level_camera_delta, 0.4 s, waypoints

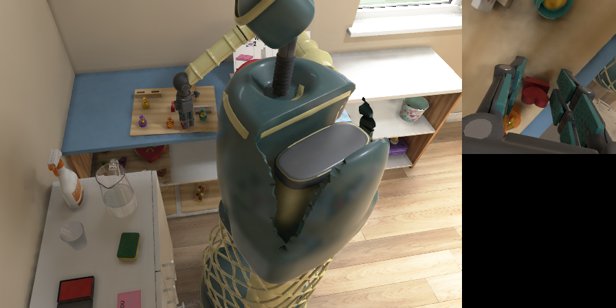R -183 1185 1227, 0 100 1, 44 0 -90, 43. Base. Camera 1230, 2 76 65, 100 -3 0

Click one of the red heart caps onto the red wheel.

R500500500500500500460 B500500500
